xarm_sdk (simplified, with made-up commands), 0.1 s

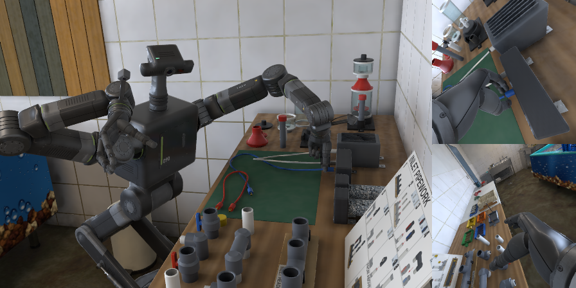R 366 -414 305, 87 -10 -49, -16 -99 -7, 96, tips 15 -12 123, 21 106 124, 4 106 125, -13 107 122, -28 104 102. L 573 257 44, 13 -19 -97, 39 -89 23, 21, tips 15 -29 124, 24 -65 125, 7 -65 125, -10 -40 63, -21 -39 59. Base. Camera 1102 -1051 669, -57 74 -35, 81 58 -7
right.set_servo_cartesian([365.7, -413.5, 305.2, -171.5, -60.5, -16.4])
right.set_gripper_position(850)
right.move_thumb(14.9, -12.0, 123.1)
right.move_index(21.1, 105.6, 124.2)
right.move_middle(3.9, 106.3, 125.3)
right.move_ring(-12.6, 106.7, 121.6)
right.move_little(-28.2, 104.4, 102.2)
left.set_servo_cartesian([572.9, 256.7, 44.4, 166.8, -2.3, 24.3])
left.set_gripper_position(185)
left.move_thumb(14.8, -29.0, 124.4)
left.move_index(23.6, -64.7, 125.1)
left.move_middle(6.7, -65.2, 125.4)
left.move_ring(-10.4, -40.4, 62.8)
left.move_little(-21.5, -39.4, 58.6)
base.move(0.0, 0.0, 0.0)

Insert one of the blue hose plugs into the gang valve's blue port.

right.set_servo_cartesian([365.2, -413.4, 305.5, -171.6, -60.6, -16.3])
left.set_servo_cartesian([564.9, 255.2, 43.9, 166.9, -2.2, 22.4])
left.set_gripper_position(191)
left.move_thumb(14.9, -28.2, 124.5)
left.move_index(23.8, -65.4, 125.3)
left.move_middle(6.8, -65.7, 125.4)
left.move_ring(-10.4, -40.4, 64.6)
left.move_little(-21.1, -39.5, 59.3)
base.move(-0.3, 0.0, 0.0)
